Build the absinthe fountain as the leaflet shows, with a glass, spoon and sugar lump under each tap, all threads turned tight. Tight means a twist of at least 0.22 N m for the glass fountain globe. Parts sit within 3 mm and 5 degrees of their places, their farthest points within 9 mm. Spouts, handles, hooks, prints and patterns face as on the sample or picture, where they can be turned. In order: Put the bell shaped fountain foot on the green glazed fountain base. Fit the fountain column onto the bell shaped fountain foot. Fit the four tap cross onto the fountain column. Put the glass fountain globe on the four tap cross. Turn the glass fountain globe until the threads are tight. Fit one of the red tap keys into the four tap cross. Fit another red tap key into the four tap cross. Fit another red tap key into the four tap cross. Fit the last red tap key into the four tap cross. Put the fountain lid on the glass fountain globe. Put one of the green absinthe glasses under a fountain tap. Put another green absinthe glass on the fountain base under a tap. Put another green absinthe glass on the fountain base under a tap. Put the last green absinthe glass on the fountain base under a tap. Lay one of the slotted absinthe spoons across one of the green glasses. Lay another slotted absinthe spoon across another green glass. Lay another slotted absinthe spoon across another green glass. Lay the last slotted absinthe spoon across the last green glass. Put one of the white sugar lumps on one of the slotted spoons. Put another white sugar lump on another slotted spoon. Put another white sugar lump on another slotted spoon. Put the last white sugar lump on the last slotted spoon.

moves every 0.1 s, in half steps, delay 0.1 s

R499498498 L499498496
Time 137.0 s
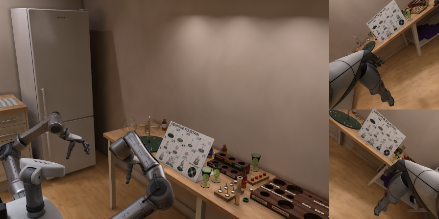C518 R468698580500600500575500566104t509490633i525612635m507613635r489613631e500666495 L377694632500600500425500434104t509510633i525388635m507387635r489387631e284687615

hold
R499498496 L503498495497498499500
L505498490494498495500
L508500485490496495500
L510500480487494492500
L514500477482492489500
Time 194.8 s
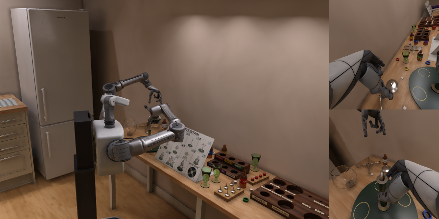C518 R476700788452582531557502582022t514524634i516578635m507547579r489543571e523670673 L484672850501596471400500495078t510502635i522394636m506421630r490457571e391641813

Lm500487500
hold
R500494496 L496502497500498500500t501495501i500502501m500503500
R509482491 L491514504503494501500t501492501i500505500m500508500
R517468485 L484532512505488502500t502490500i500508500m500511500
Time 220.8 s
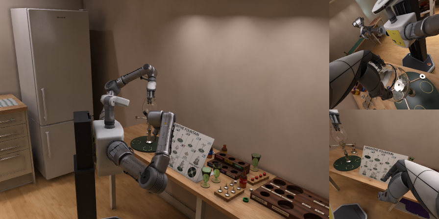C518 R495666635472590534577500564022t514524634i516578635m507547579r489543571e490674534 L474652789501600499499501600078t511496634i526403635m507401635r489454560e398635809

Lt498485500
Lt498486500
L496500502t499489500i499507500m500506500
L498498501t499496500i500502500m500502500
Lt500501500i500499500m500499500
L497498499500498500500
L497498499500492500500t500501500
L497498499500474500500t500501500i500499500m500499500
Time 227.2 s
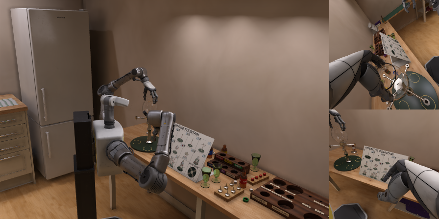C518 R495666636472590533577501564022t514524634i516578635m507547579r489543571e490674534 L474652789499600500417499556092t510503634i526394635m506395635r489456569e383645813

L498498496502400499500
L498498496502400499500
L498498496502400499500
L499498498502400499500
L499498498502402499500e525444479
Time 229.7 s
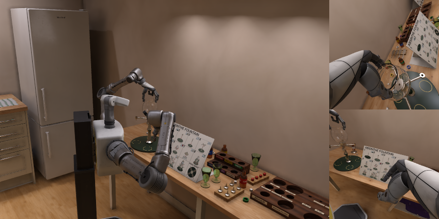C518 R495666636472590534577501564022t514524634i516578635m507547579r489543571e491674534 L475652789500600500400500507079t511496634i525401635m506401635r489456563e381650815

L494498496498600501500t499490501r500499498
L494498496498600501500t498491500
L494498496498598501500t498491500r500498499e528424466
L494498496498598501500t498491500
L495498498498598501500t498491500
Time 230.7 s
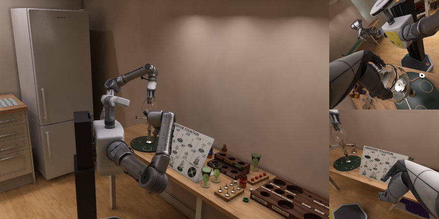C518 R495666635472590534577501564022t514524634i516578635m507547579r489543571e490674534 L475652788501600499501501600079t511497634i525402636m506401636r489453560e398631807

Lt497489500
Lt498492500i500504500m501505499
Lt499497500i500501500m500502500
L496500502t500501500i500499500m500499500
L496500502499498503500
L496498500499492503500t500501500
L496500500501474502500t500501500i500499500m500499500
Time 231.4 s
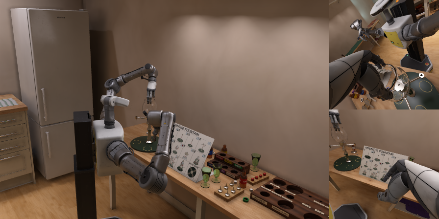C518 R495666635472590534577500564022t514524634i516578635m507547579r489543571e490674534 L474652789500600499499501600082t511498634i526400635m506399635r489453560e398631807

L498500501500452500500t499503500i500497500m500497500
L496498502500428500500t499504500i500496500m500496500
L496498500500410500500r500501503
L496498497500402500500i500498500r500501505
L499498498500400500500t500501500r500501506
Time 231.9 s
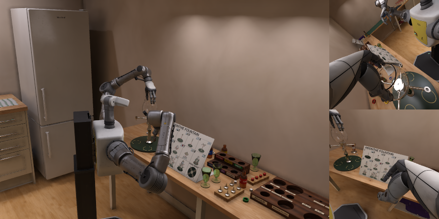C518 R495666636472590534577500564022t514524634i516578635m507547579r489543571e490674534 L474652789499600500436500576091t510502634i526396635m506395635r489454563e385642812

L499498498500400500500r500501505
L498498496502402499500r500502505
L498498496502400499500r500502504
L498498496502400499500r500501503
L498498496502400499500
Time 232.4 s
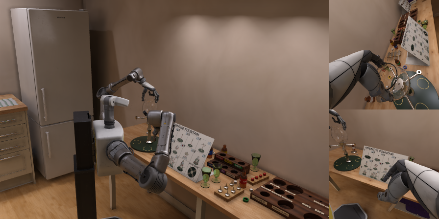C518 R495666636472590533577501564022t514524634i516578635m507547579r489543571e490674534 L474652789499600499400499503092t510503634i526395635m506395635r489456570e381650815

L499498498502400499500
L499498498502400499500e525444479
L497498499501402502500
L499500498501402502500
L499498498503402501500
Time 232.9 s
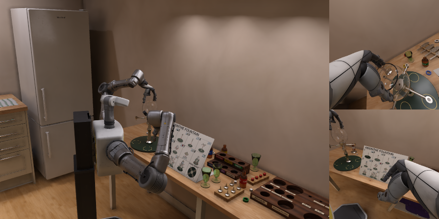C518 R495666635472590533577500564022t514524634i516578635m507547579r489543571e490674534 L474652789500600498446499416092t510503634i526395635m506395635r489456571e388635809

L499498498503416501500e535422449
L497498499501436502500t500499500i500502500m500501500e521428447
L496498500501464502500t501496500i500505500m500505500
Le501478479
Lt501496500i500505500m500505500
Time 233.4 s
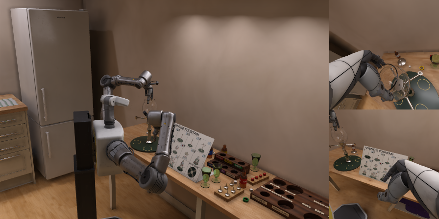C518 R495666635472590534577500564022t514524634i516578635m507547579r489543571e491674534 L475652788500600499491499400086t510500634i526399635m506398635r489456571e392622799

L496498502500508500500t501496500i500503500m500504500e490496494
L497498499500528500500t500497500i500501500m500501500e477506503
L496498500500548500500t500492501i500503501m500502500r500500497
L496498502500572500500t500488501i500506501m500505500
L496500502499590498500t500489501r500500497
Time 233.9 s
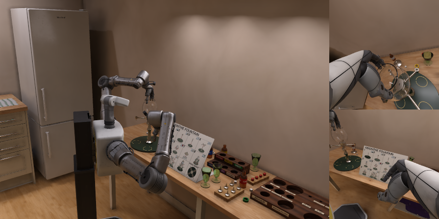C518 R495666635472590534577500564022t514524634i516578635m507547579r489543571e491674534 L474652788499600499458499409080t511497634i526401636m506401636r489456569e386627803

L496500502499596498500t500488500i500508500m500507499r500500497
L498500501499598498500t500489500r500500497
L497500499499598498500t500489500i499508500r500500497
L496498500499600498500t500488500r500499497
L496498500499600498500t500489501m500506500r500499497
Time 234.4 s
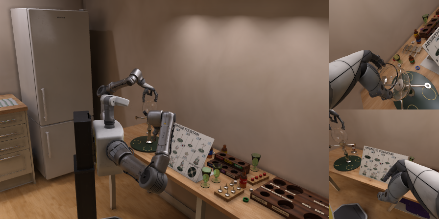C518 R495666636472590534577500564022t514524634i516578635m507547579r489543571e491674534 L475652789500600499402499480079t511496634i526401635m506401635r489456564e381649815

L496498497499598498500t500490501r500499497
L496498497500598500500t499490501
L495498498500600500500t499490500r500499498
L495498498497598499500t499490500
L495498498497598499500t499490500r500498499e532428469
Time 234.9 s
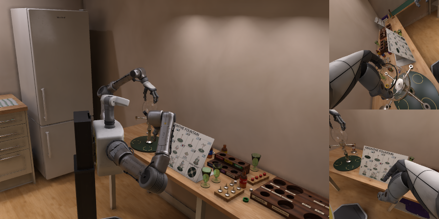C518 R495666635472590534577501564022t514524634i516578635m507547579r489543571e491674534 L475652789500600500425500567079t511496634i525400635m506401635r489454560e383644813

L493498499500598500500t499490500
L495498498498596501500t499491500
L495498498498584501500t499491500m501508500e569452477
L496498500498564501500t499490500e564488498
L495498503499536503500t499489500
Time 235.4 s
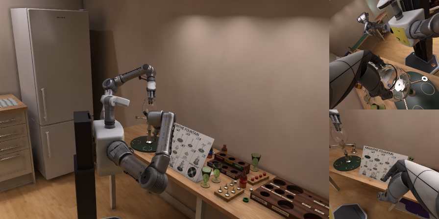C518 R495666635472590534577500564022t514524634i516578635m507547579r489543571e490674534 L475652788501600500491500600079t511497634i525401635m506402636r489453560e394630806

L494498501t499489500
Lt498490500m500507499
Lt498489500
Lt499492500i500506500m500505499
Lt500497500i500502500m500502500
L492498502t500501500i500499500m500500501
Lm500499500
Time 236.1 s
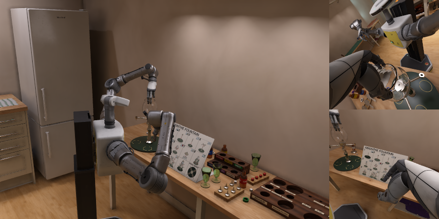C518 R495666635472590534577500564022t514524634i516578635m507547579r489543571e491674534 L475652789500600499501501600081t511497634i525400635m506400636r489453560e399630807

L496498500500492500500t500501500i500499500
L497500499500472500500t500501500i500499500m501500500
L497500499501452502500t499503500i500497500m500498500
L496498502501428502500t499505500i500496500m500496500r500502503
L496498502500410500500m500496500r500503507
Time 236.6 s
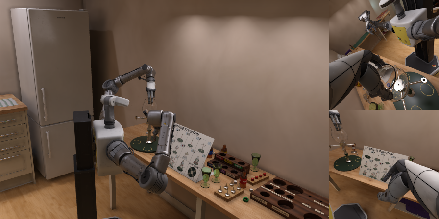C518 R495666635472590534577500564022t514524634i516578635m507547579r489543571e491674534 L474652789499600500475500597086t510500634i525397635m507398636r489453560e394633808

L497498499499404498500m500498500r500503507
L496498497499400498500r500501506
L498498496500400500500r500500504
L498498496500400500500r500500503
L498498496502402499500
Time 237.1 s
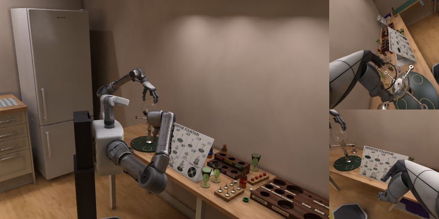C518 R495666636472590533577501564022t514524634i516578635m507547579r489543571e491674534 L474652789499600499408499539092t510503634i525395635m507395636r489456570e382648814

L499498498502402499500r500500501
L499498498502402499500
L496498497502400499500
L496500497502400499500e524444477
L499500498501400502500
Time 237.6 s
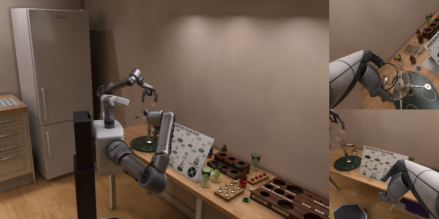C518 R495666635472590533577501564022t514524634i516578635m507547579r489543571e491674534 L474652789500600499414500449092t510503634i525395635m507395636r489456571e382646813

L499500498501400502500
L499498498501404502500
L499498498502418504500
L497498499504436503500t500499500i500503500m500501500e526432449
L496498500503464501500t501496500i500506500m500504500e507452461
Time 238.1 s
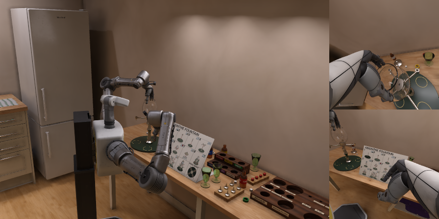C518 R495666635472590533577500564022t514524634i516578635m507547579r489543571e490674534 L474652788500600499481499402092t510503634i525395635m507395636r489456571e391627803

Li500506500
Lt501496500m500504500e496492491
L497500504500508500500t501496500i500501500m500504500
L498498501500528500500i500503501m500501500e479508503
L497498499500548500500t500491501i500505501m500502500r500500497
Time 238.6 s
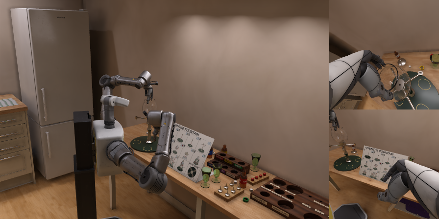C518 R495666635472590534577500564022t514524634i516578635m507547579r489543571e490674534 L474652789500600499482499402082t511499634i525401635m506401636r489456571e389622799

L496498500500572500500t500487501i500508501m500504500
L496500502500590500500t500488500r500500497
L496500502499598498500t500489500i500511500m500506499r500500497
L498500501499600498500t500489500r500500497
L497500499499598498500t500489500r500500497
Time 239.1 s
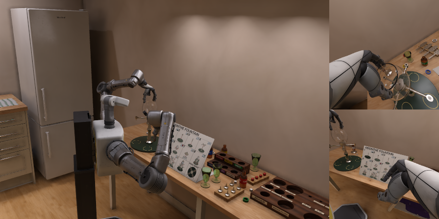C518 R495666635472590534577500564022t514524634i516578635m507547579r489543571e491674534 L474652789500600500422500438079t511496634i526401635m507401635r489456566e383638809

L495498498499598498500t500489500i499509500m500504500r500499497
L495498498498600501500t500490500i499508500r500499497
L495498498498598501500t500493501i499508501m500504500r500499497
L496498497499598498500t499495501i500508501m500503500r500499498
L495498498499600498500t499496500i500507501m500503500r500499499
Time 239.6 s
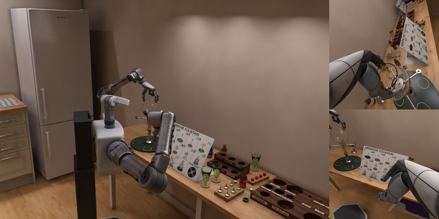C518 R495666636472590534577500564022t514524634i516578635m507547579r489543571e490674534 L474652789499600500403499526080t511496634i525399635m506400635r489455562e381651816

L495498498498598501500t499493500i500510501m500505500
L495498498498598501500t499491500i500512501m500507500e531422467
L495498498498600501500t499491500r500499499
L496498500498598501500t499491500
L496498500498582501500t499491500e567454478
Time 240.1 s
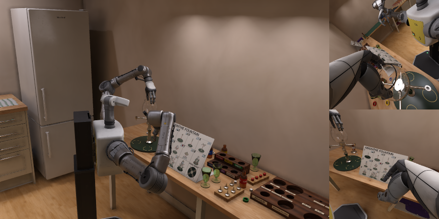C518 R495666635472590534577500564022t514524634i516578635m507547579r489543571e490674534 L474652789501600500463500593079t511495634i525401636m506400635r489454560e387636809

L496498500498564501500t499490500e564490498
L494498501499536503500t499489500i499509500
L494498501t499489500
Lt499489500
Lt499489500
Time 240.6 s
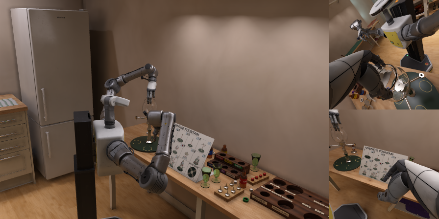C518 R495666635472590534577500564022t514524634i516578635m507547579r489543571e490674534 L475652788500600499502501600079t511496634i525402635m506401636r489453560e398630807

R497498504 Lt499492500i500506500m501504499
R495500516 L494498501500500500500t500497500i500502500m500501500
R491502531503502501500 L494500501t500501500i500499500m500499500
R488504548504504503500
R487508560504504503500 L496498500499496503500t500501500i500499500m500499500
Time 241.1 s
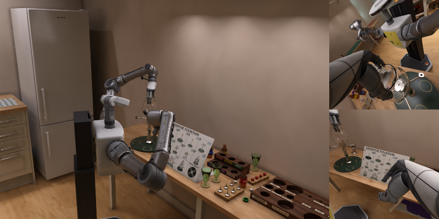C518 R494666642471589535578501563022t514524634i516578635m507547579r489543571e488666534 L474652789501600499502501600082t511498634i525400635m506399636r489453560e398631807

R489506559505504502500 L498498501501492502500t500501500m500499500
R492504546505504502500e490446512 L498500501500488500500t500503500i500497500m500497500
R493502537505504502500e545492523 L499498498500484500500t499505500i500495500m500495500r500501503
R495504536 L501498497500482500500r500503506
R495504536504502500500 L499500498500482500500i501499500m500499500r500503507
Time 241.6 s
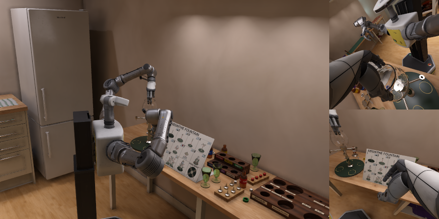C518 R492668655470588538579501561022t514524634i516578635m507547579r489543571e491655538 L474652789500600500490500599092t510503634i525394635m506394636r489455563e396632808

R493502535504502500500 L497498499500482500500r500502507
R489502541503504501500 L495498498500472500500
R486508567505504502500 L495498498500442500500r500500503
R483512593508506503500 L498500501500414500500
R480512605506506504500 L499500503499402498500r500500501
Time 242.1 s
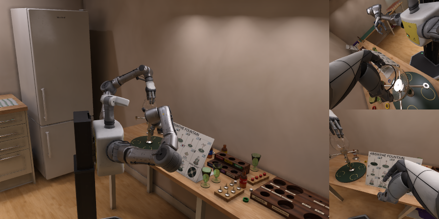C518 R490670668470585542581500559022t514524634i516578635m507547579r489543571e507655550 L474652788499600500455500590092t510503634i526395635m506395636r489457570e390636810

R480510604506506504500 L496498500499400498500
R481510601509508505500e561464624 L496498497499402498500
R484512599511508504500e547468622 L497496495502402499500
R484512599511508504500e539476625 L497496495502400499500
R484512599509508505500e530478624 L500498496502400499500m501500500
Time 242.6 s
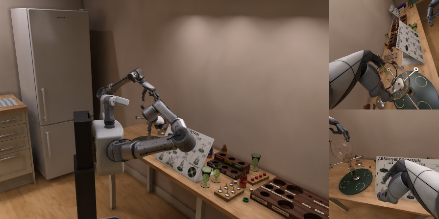C518 R485673697469581549584500554022t514524634i516578635m507547579r489543571e527645585 L474652789499600499402499518092t510503634i526395635m506395636r489457571e381650815

R483512602508506503500 L500498496500402500500
R482510600508506503500 L498498496500402500500
R482510600509508505500 L497498495503402501500
R482512600511508504500 L497498495503400501500e536428469
R484512599511508504500 L498496496501402502500
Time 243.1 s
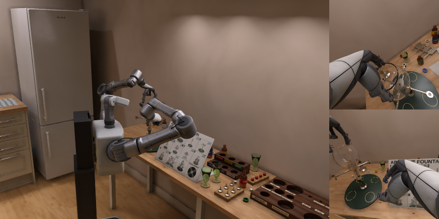C518 R481677726468577556587500549022t514524634i516578635m507547579r489543571e532641618 L474652789500600499428499431092t510503634i526395635m507395636r489457571e383642812

R486510598509508505500 L501498497501406502500
R487510591509506505500 L500498496501420502500e535424449
R488508575508506503500 L498498496501442502500t500498500i500503500m500502500e520436450
R491504554 L497496495501470502500t501495500i500506500m500505500
R494500532505502502500 Li500506500e500482482
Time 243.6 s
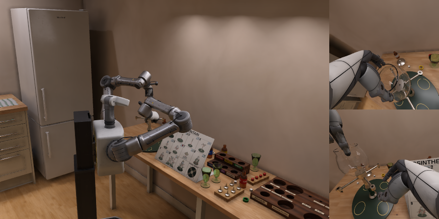C518 R477680750469572562590500544022t514524634i516578635m507547579r489543571e529643644 L474652789500600499490499400089t510502634i526397635m507396636r489457571e392623800

R498498514 L496498497501502502500t501495500i500504500m500505500
L499498498502512499500t500497501m499500500e490498498
L499498498502530499500t500492501i500503501m500502500r500500499e475512508
L496498497500552500500t500487501i499505501m500504500r500500497
L497498499500576500500t500486501i499506501
